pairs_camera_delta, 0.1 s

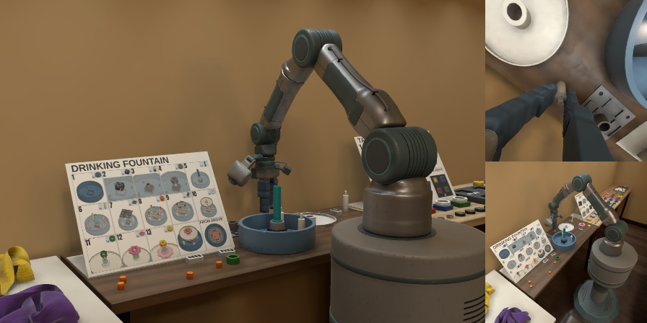R 75 155 1783, 1 99 14, -53 12 -84, 18. Base. Camera 470, -1 -99 -14

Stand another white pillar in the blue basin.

position x=-1 y=-11 z=-2 rotation rx=+0.1 ry=+0.0 rz=+0.0 grip=-17 | base forward=+0 left=+0 turn_left=+0.0
